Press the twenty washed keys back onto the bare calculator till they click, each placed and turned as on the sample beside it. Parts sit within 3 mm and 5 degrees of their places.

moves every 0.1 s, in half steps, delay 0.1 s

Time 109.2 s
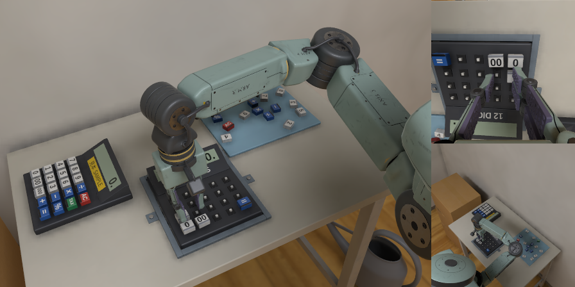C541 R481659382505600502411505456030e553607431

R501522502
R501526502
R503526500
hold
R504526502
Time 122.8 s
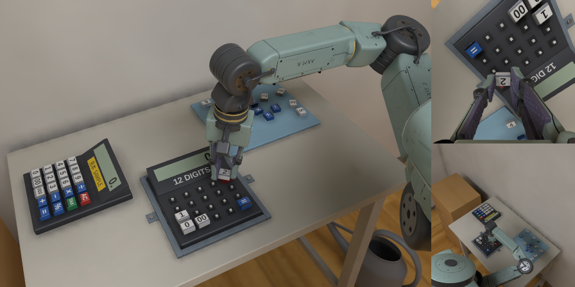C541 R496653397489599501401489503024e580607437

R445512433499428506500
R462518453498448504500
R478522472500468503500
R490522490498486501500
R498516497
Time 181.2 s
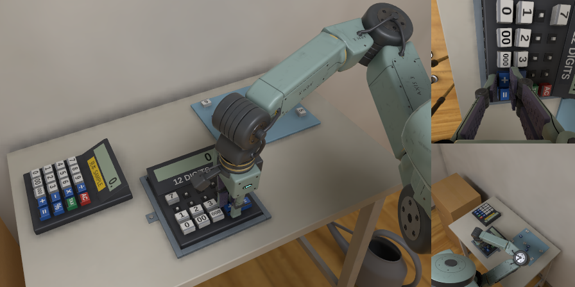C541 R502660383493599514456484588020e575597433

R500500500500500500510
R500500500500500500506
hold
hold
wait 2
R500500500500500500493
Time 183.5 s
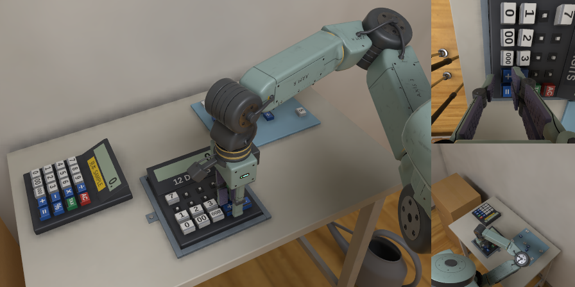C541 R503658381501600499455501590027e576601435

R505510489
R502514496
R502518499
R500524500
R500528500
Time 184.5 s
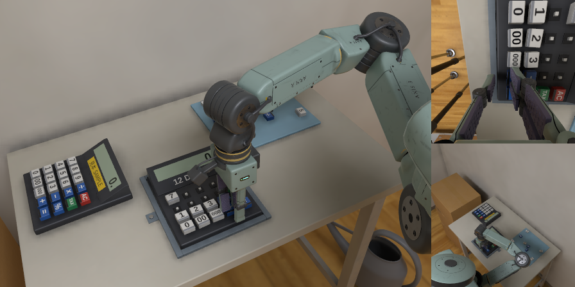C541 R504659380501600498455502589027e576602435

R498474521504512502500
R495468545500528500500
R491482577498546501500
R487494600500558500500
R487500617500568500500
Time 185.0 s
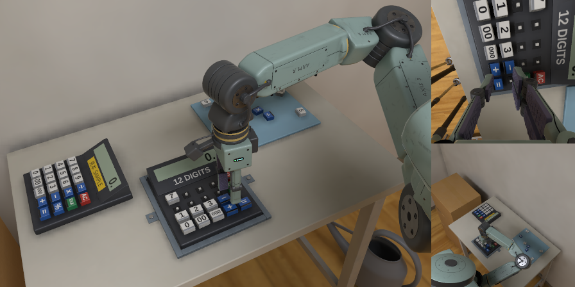C541 R501654398500600500489500599031e583598434

R485500621500570500500
R485500621500572500500
R486500622502572499500
R486500625503572500500
R486500625503574500500
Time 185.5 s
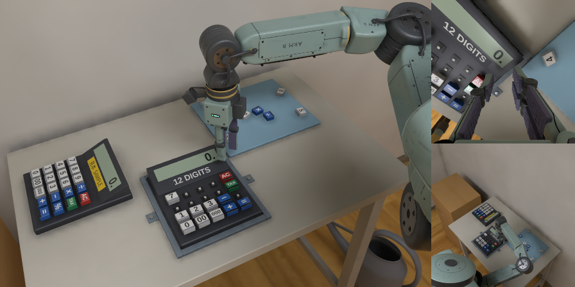C541 R498655426500600499545500589031e588597433

R485498624503574500500
R485502621503572500500
R484514616503568500500
R488526604503562500500
R489530581503548500500
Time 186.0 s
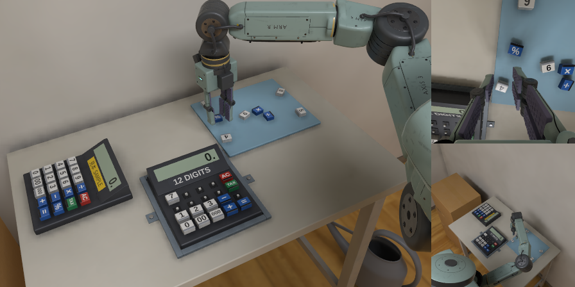C541 R495657456500600499589500546031e582598434

R491526553503532500500
R494514526503516500500
hold
hold
hold
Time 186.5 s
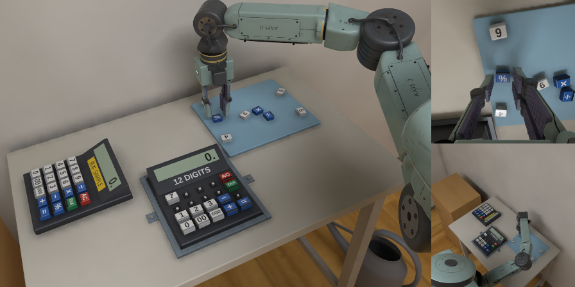C541 R494660464500600500595500532031e580600435

hold
R499510498
R498518497
R500520497
R500514497
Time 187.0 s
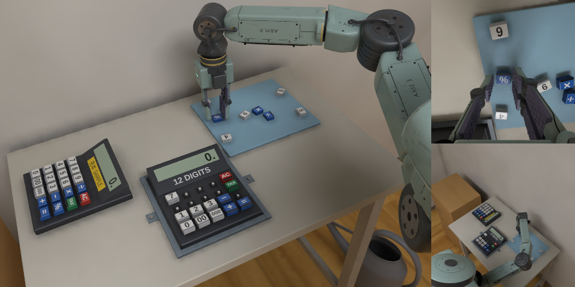C541 R494663463500600501595500532031e580601435

R500508500
hold
hold
hold
R502500499498500501490
hold
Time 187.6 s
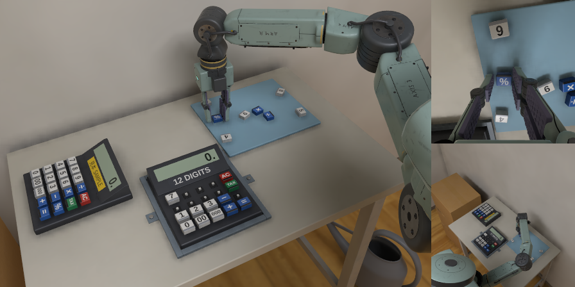C541 R494664463500600500595500532031e580602435

R500500500500500500500
hold
R500500500500500500494
hold
R500492500
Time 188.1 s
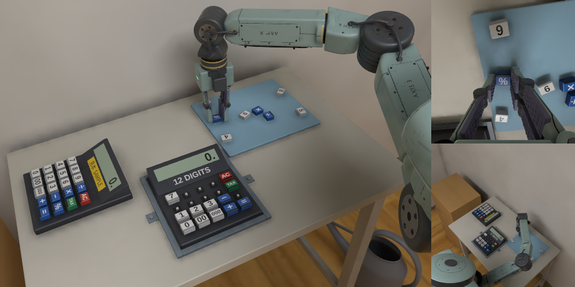C541 R494664463500600500595500532024e580602435

R500476500
R501462494502490499500
R503460480502474499500
R505464465500452497500e510492497
R509470450500432497500
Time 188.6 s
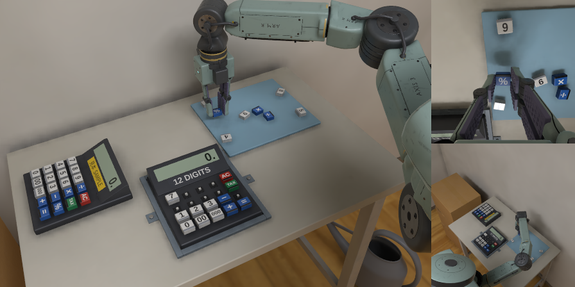C541 R495656459500600501588499548024e581599434

R510478439502416496500
R512488430502408496500
R512494430502406496500
R511498429503404498500
R512500430503404498500
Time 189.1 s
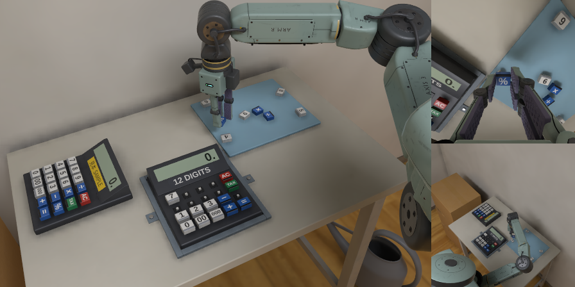C541 R497653442501600505526495596024e587598434

R512502428503404498500
R514502429503406500500
R514500429503404500500
R515500431503404500500
R513502432501406502500
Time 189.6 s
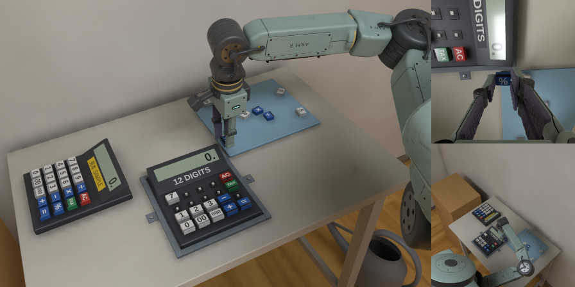C541 R501653422494600508437490577024e592602435

R513504432502406503500
R513502432502404503500
R512502430501404504500
R513500432500404503500
R513504435500406503500
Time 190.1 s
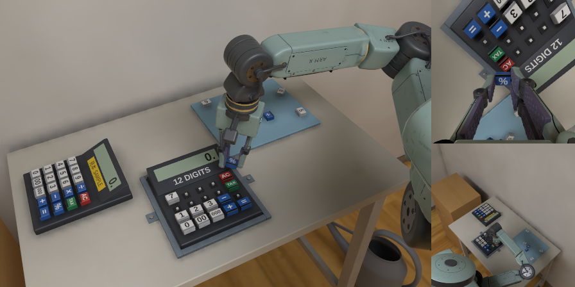C541 R504653406487599502402487512024e595611437

R510512439500412503500
R507516448497428502500
R506516464498448501500
R504516478498468501500
R503520490
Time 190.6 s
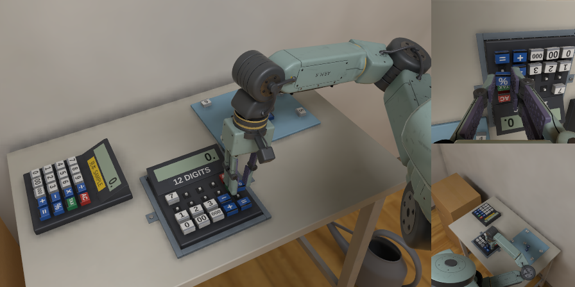C541 R506657395486599494411485457024e593619439

R500518497e498516501
R500510500500500500500e498512501
hold
hold
R498504501
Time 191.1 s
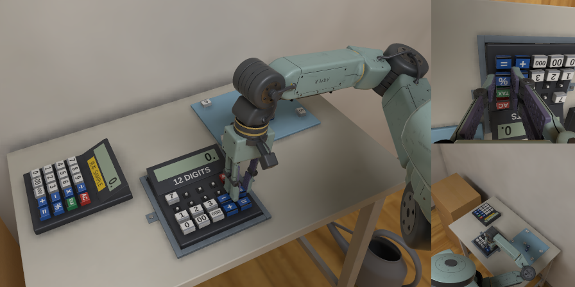C541 R506659394486599493412484456024e592622439

R498508501
R498506501
hold
hold
R500500500500500500510
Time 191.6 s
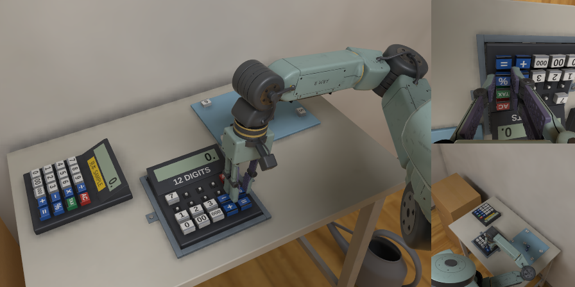C541 R506660394486599493412484456024e592622439

R500500500500500500506
hold
hold
hold
hold
R498490501504500492500
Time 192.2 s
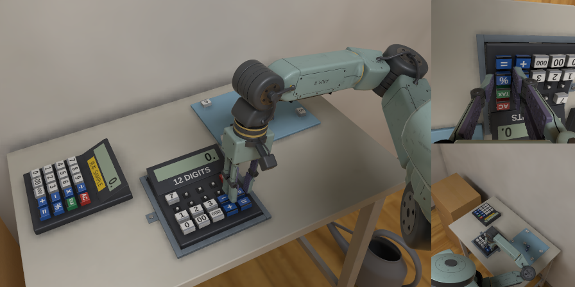C541 R506660394486599493412484456030e592622439

R500482500510500483500
R511486505513500474500e463430492
R523496511513500474500e477422485
R523504511509500481500e494446487
R513510505
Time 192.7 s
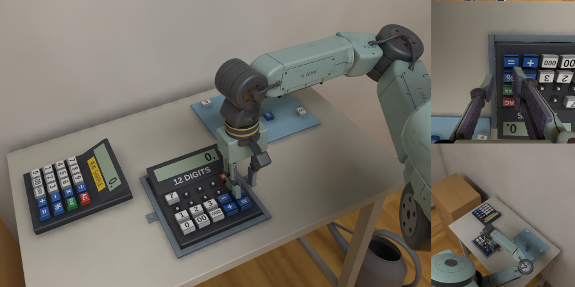C541 R510658396505600502411505455030e586608437

R504516502
R500518500
R500522500
R501526502
hold
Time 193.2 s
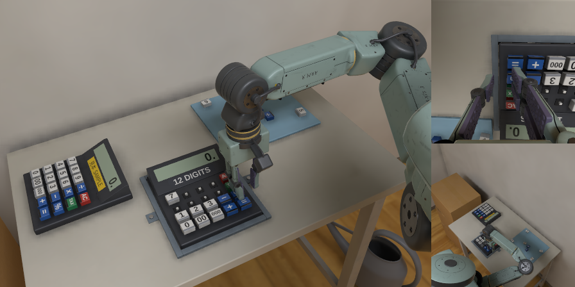C541 R509659396502600502411503455030e587609437

hold
hold
R504504502500500500496
R503484505498502504500
R506472515498518504500
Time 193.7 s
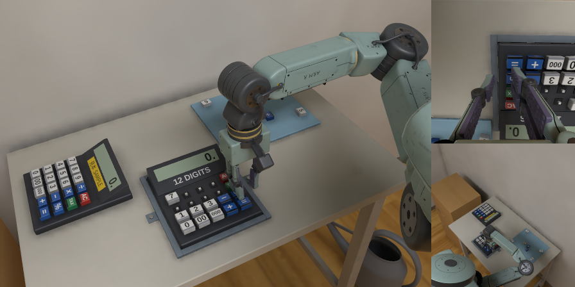C541 R510659396500600500410500456027e589610437

R511468529500536500500
R515482548502558499500
R519494565500578500500
R524500576500590500500
R523500577500594500500
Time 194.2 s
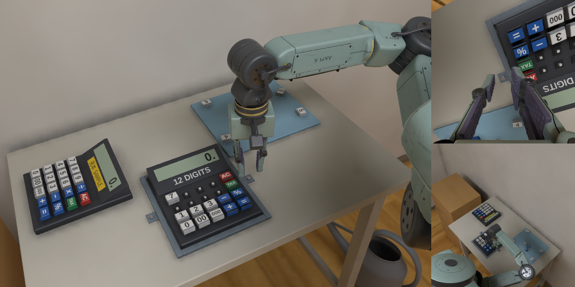C541 R514654410500600500400500510027e600605435

R524500579500596500500
R524500579500596500500
R525500580500598500500
R525500580502598499500
R524500579502594499500e524488488
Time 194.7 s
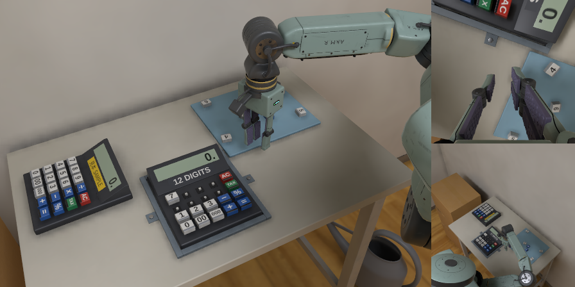C541 R521654432500600500450501587027e610599430

R525500580503596500500e519508496
R524500579501596502500e518508497
R523500577500596500500
R524500579502596499500
R523500577502594499500e504502499
